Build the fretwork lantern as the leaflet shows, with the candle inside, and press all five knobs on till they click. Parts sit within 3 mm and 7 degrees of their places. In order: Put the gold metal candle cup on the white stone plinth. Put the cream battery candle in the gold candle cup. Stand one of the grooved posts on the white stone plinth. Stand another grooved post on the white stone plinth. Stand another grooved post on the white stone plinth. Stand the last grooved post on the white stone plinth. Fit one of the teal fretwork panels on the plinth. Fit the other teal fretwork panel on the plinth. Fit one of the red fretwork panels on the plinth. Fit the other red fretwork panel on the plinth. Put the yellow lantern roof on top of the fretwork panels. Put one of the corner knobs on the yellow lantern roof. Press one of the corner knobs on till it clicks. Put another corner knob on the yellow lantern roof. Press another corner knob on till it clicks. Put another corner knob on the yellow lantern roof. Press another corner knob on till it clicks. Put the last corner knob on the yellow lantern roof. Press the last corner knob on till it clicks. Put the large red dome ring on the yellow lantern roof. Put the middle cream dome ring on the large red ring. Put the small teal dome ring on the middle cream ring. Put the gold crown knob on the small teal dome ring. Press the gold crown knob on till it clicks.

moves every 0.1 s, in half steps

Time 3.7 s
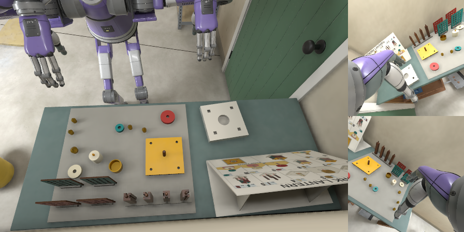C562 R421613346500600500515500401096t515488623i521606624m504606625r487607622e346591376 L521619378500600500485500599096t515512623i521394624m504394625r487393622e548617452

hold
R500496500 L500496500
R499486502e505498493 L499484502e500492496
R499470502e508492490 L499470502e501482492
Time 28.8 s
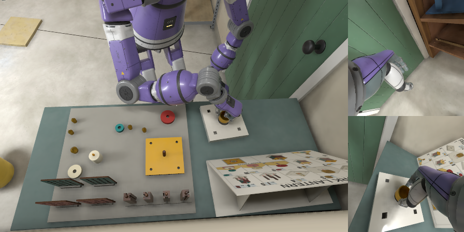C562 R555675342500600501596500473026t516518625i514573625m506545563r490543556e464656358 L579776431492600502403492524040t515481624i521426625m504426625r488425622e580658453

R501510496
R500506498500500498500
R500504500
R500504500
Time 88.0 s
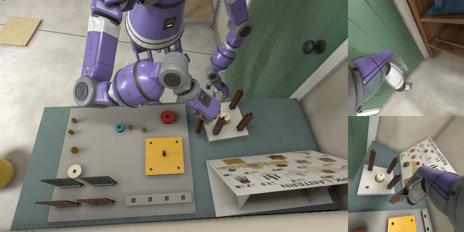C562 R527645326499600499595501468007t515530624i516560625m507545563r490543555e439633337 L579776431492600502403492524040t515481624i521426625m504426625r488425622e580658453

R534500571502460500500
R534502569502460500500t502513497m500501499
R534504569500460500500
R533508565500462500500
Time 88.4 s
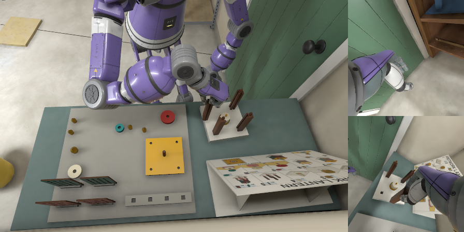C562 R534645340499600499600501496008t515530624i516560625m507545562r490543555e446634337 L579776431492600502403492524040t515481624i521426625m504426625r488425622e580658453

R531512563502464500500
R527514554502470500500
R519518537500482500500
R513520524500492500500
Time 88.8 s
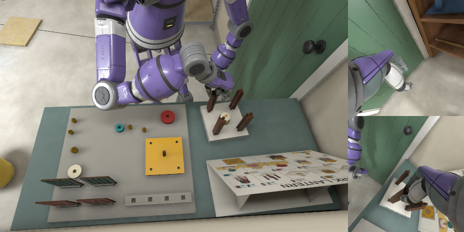C562 R540649350499600499599501514008t515530624i516560625m507546562r490543555e452636338 L579777431492600502403492524040t515481624i521426625m504426625r488425622e580658453

R507514513
R501506506
R500502502
hold
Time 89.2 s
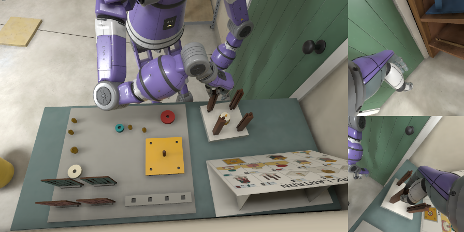C562 R540650352499600500599501514008t515530624i516560625m507546562r490543555e453638339 L579776431492600502403492524040t515481624i521426625m504426625r488425622e580658453

hold
R500502500
R500504500
R500506498
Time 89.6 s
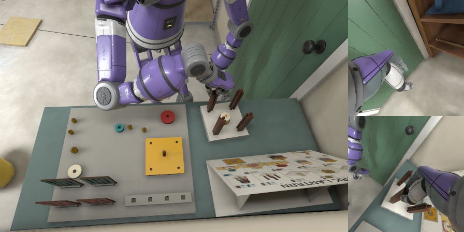C562 R540651352499600500599501514008t515530624i516560625m507546562r490543555e453638339 L579777431492600502403492524040t515481624i521426625m504426625r488425622e580658453

R500506498
R500508500
R500508500
R500508500
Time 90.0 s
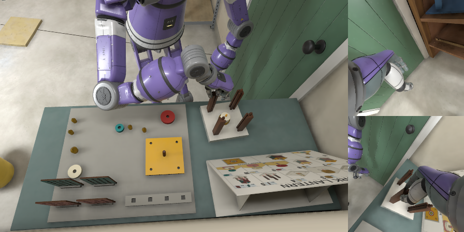C562 R540652351499600499599501514008t515530624i516560625m507546562r490543555e452638339 L579777431492600502403492524040t515481624i521426625m504426625r488425622e580658453

R500510500
R500512500
R500512500
R500510500
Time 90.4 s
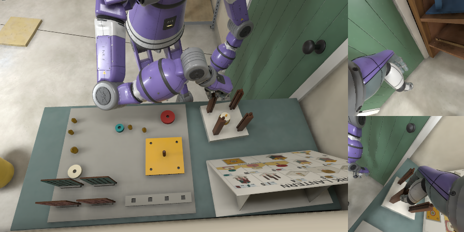C562 R540655351499600500599501514008t515530624i516560625m507546562r490543555e451639340 L579777431492600502403492524040t515481624i521426625m504426625r488425622e580658453

hold
hold
Ri502489497
Rt501506499i501495499
Rt500499500i500499500
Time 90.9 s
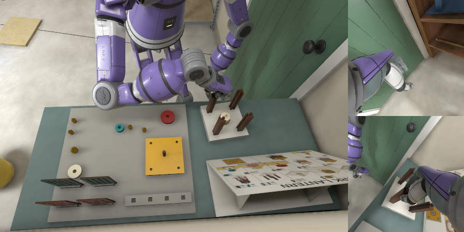C562 R540655351499600500599501514008t516531624i516561626m507546562r490543555e451640340 L579776431492600502403492524040t515481624i521426625m504426625r488425622e580658453

Ri500500499
Rt500498500i500501500
Rt500498500i499502500
Rt500497500i499503500
Rt500494500i500508500m500500502r500498504
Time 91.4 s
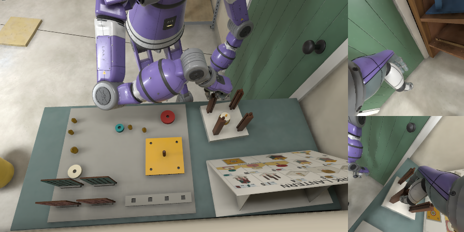C562 R540655351499600500599501514013t515527624i515563626m507546562r490543555e451640340 L579777431492600502403492524040t515481624i521426625m504426625r488425622e580658453

Rt500496500i500507500m500497505r500499505
Rt500498500m499498508r500499505
Rm499500506r500499505
Rm500501506r500499505
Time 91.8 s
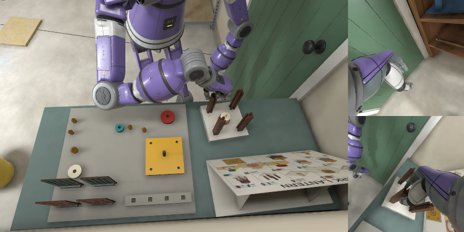C562 R540655351499600500599501514019t515523624i515570626m506543570r490542562e451640340 L579777431492600502403492524040t515481624i521426625m504426625r488425622e580658453

Rm500500502r500499504
Rm500500502
Rm500500502
hold
hold
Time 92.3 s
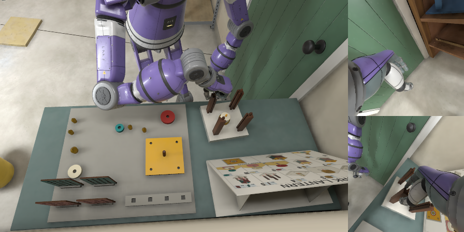C562 R540655351499600500599501514019t515523624i515570626m506544574r490541566e451640340 L579776431492600502403492524040t515481624i521426625m504426625r488425622e580658453

R500480500
R500460500
R500450500
R500456500
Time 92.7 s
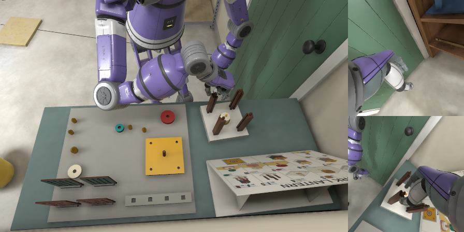C562 R540648351499600499599501514019t515523624i515570626m506544574r490541566e453637338 L579776431492600502403492524040t515481624i521426625m504426625r488425622e580658453

R500472500
hold
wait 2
Rt500499500i500502500m500500501
Rt500492501i501511501m499501510
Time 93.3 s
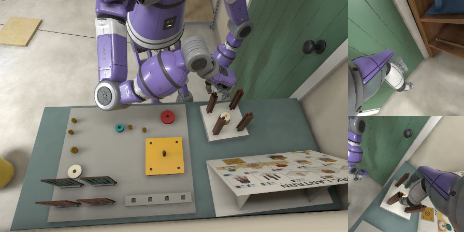C562 R540645351499600500599501514020t515522624i515572626m506543575r490541566e455635337 L579777431492600502403492524040t515481624i521426625m504426625r488425622e580658453

Rt500479501i502522501m498513533
Rt500471500i505526500m497541547
Rt500474497i505520498m499553537
Rt500485497i506513497m502547515
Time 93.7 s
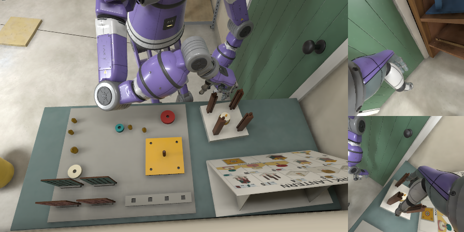C562 R540645351499600500599501514089t515491624i521600626m504589626r490541566e455635337 L579777431492600502403492524040t515481624i521426625m504426625r488425622e580658453

Rm503526501
Rm502511499
hold
hold
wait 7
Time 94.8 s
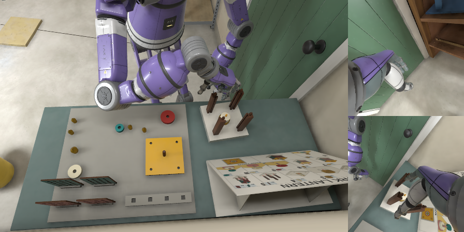C562 R540645351499600500599501514096t515488623i523602625m506606625r490541566e455635337 L579777431492600502403492524040t515481624i521426625m504426625r488425622e580658453

R484490483500506500500t500509501i500498500m500495500
R466482464500514500500t500514501i500492500m500490500
R449478447500524500500t500515501i500492500m500488500
R439482436500534498500t500512500i501494499m500488500
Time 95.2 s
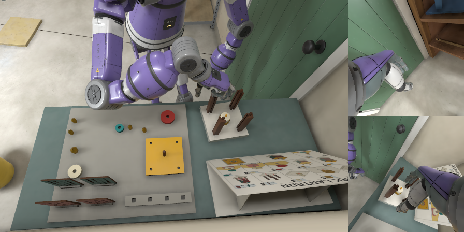C562 R532642343499600500600501501076t515503624i523593626m506595625r490541566e448633336 L579777431492600502403492524040t515481624i521426625m504426625r488425622e580658453

R431484430498540498500t500513500i501493499m500488500
R430488432498540500500t500513500i500491499m500488500
R428490432500540500500t500512500i500490500m500488500
R426492435500540498500t500510500i500488500m500488500
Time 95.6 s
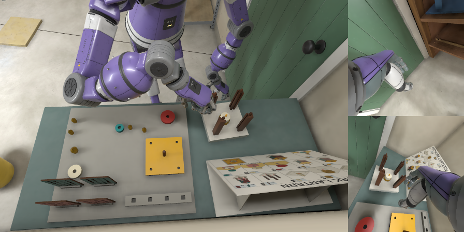C562 R518639329500600499596499473047t515518624i524582626m506579625r490541566e433630338 L579777431492600502403492524040t515481624i521426625m504426625r488425622e580658453

R424494433498540498500t500509500i500488500m500488500
R422496436498540500500t500509500i500488500m500488500
R423500438500540500500t500509500i500488500m500489500
R423502438500540500500t500501499i500498499m500498499
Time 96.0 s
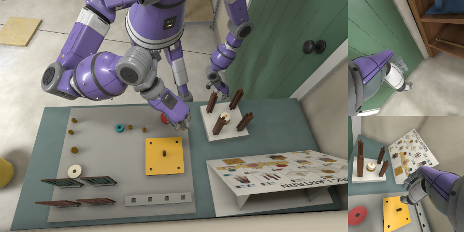C562 R501639315501600499584498446022t515529625i524566626m506565625r490541566e417626343 L579777431492600502403492524040t515481624i521426625m504426625r488425622e580658453

R421504438498540500500t501507498i499496499m500496499r500500499
R421504440498540498500t500499500i500498500m500500501r500500501
R422506442498540498500t500503500i500497500m500497500r500499500
R417510441498540500500t500506498i500496499m500496498r500500497
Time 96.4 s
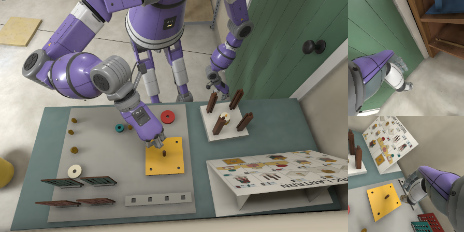C562 R485640303501600497565497424018t515531624i524564625m506563625r490540566e405621349 L579776431492600502403492524040t515481624i521426625m504426625r488425622e580658453

R418512445498540500500t500500501i500499500m500499500r500500501
R416514445498542500500t500499500m500500501r500500501
R416516447500540498500t500503500i500499500m500498500r500501500
R416516447500540498500t500499500i500501500m499500500r500500501
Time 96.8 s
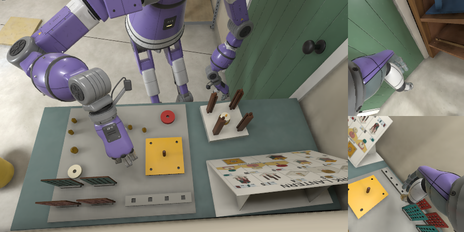C562 R467643291501600497541496409013t515534623i524563625m506561625r490541565e397615355 L579777431492600502403492524040t515481624i521426625m504426625r488425622e580658453

R415518449498540500500t500504499i500499499m500498499r500500499
R417520451498540500500t500497501i500500501m500502501r500500501
R423522458498538500500
R427522461498534500500r500500501
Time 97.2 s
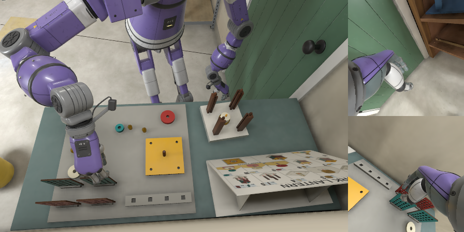C562 R450647282501600495514495401016t515532624i524563626m506562625r490541566e392611359 L579777431492600502403492524040t515481624i521426625m504426625r488425622e580658453

R441520471498522500500
R455516478500510500500
R475508488500504500500
hold
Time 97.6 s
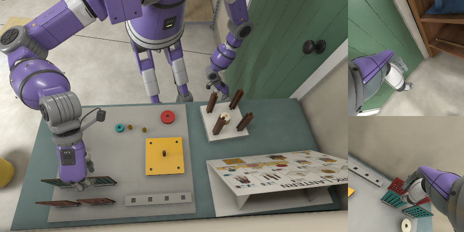C562 R442649278501600495506495400016t515531624i524563626m506562626r490540566e391611361 L579776431492600502403492524040t515481624i521426625m504426625r488425622e580658453

R500500500
hold
R500504500
R500516500
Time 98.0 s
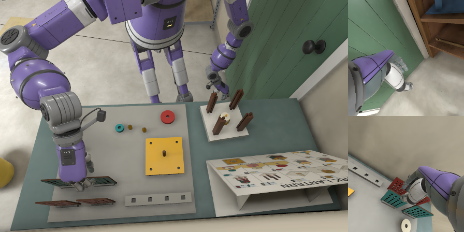C562 R442650278500600495506495400016t515531624i524563626m506562626r490540566e391611361 L579776431492600502403492524040t515481624i521426625m504426625r488425622e580658453

R500530500
R500538500
R500538500498498500500
R500532500
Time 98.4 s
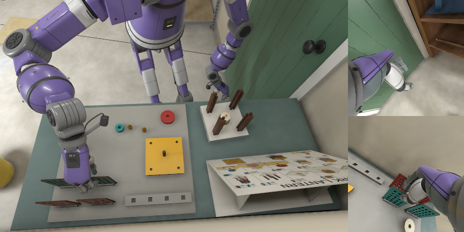C562 R442657278500600494507494400016t515531624i524563626m506563626r490540566e391614362 L579777431492600502403492524040t515481624i521426625m504426625r488425622e580658453

R500524500
R500512500
R500504500
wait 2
Rt500505500i500494500m500494500
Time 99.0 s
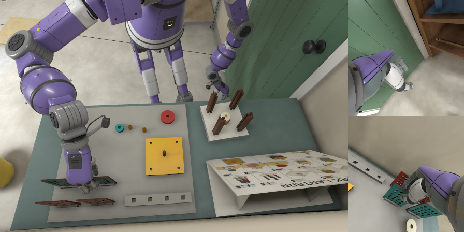C562 R442660278500600494507494400016t515531624i524563626m506563626r490540566e392616363 L579776431492600502403492524040t515481624i521426625m504426625r488425622e580658453

hold
Rt500505500i500493500m500494500
Rt500505500i500493500m500494500
Ri500494499m500494499
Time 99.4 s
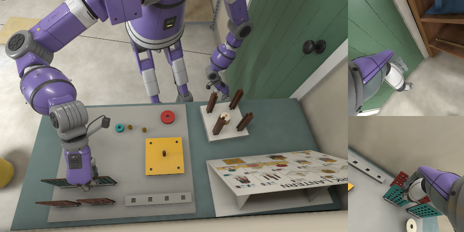C562 R442660278500600494507494400003t515537625i524555626m506555626r490540566e392616363 L579777431492600502403492524040t515481624i521426625m504426625r488425622e580658453

hold
Rt500508497i499495498m500497498r500500499
Rt501516494i498493498m499495497r500500497
Rt502521491i497490496m499492495
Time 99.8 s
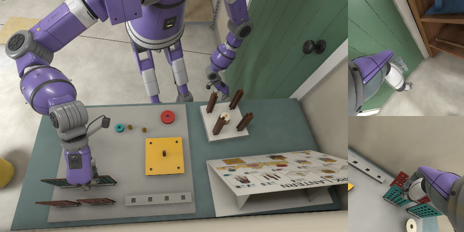C562 R442660278500600494507494400000t515538624i524553626m506553625r490541565e392616363 L579777431492600502403492524040t515481624i521426625m504426625r488425622e580658453

Rm499491495r500500497
R500498500i497489495m499490495r500500497
R500496500
R500490500r500500497
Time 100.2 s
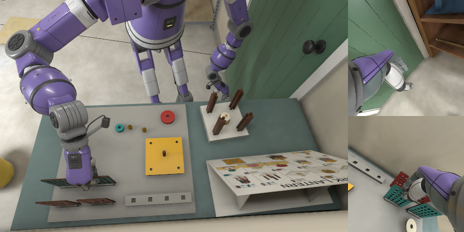C562 R442659278500600494507494400000t515539624i523552626m505552625r490541561e392616363 L579776431492600502403492524040t515481624i521426625m504426625r488425622e580658453

R500484500
R500486500t503520492i498489496r500501497
hold
hold
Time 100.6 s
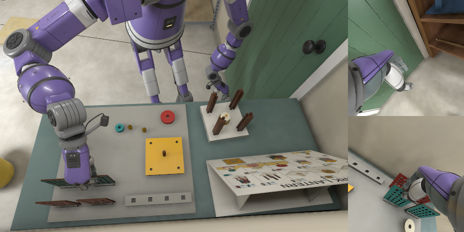C562 R442657278500600494507494400000t515539624i524552626m505552625r490541558e391615363 L579777431492600502403492524040t515481624i521426625m504426625r488425622e580658453

Rm501491496r500501498
hold
R500492500
R500480500
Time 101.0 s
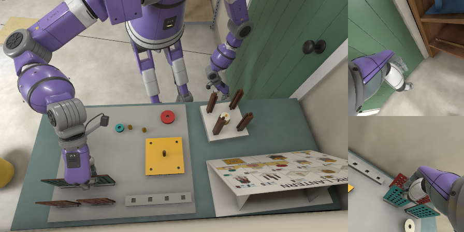C562 R442657278500600494507494400000t515539624i524552626m507552625r490542556e391614363 L579777431492600502403492524040t515481624i521426625m504426625r488425622e580658453

R513472506500498500500
R534472518500492502500
R557470532502482500500
R577466542502472500500
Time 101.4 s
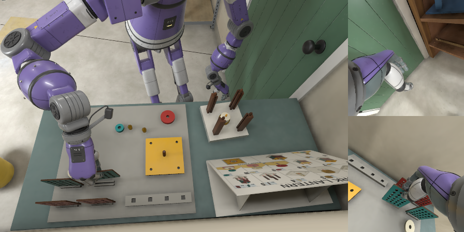C562 R449651281500600495513495401000t515539624i524552626m508553626r490542556e392613361 L579777431492600502403492524040t515481624i521426625m504426625r488425622e580658453

R593462549502464500500
R597462550502462500500
R597460550502462500500
R597460550500462500500
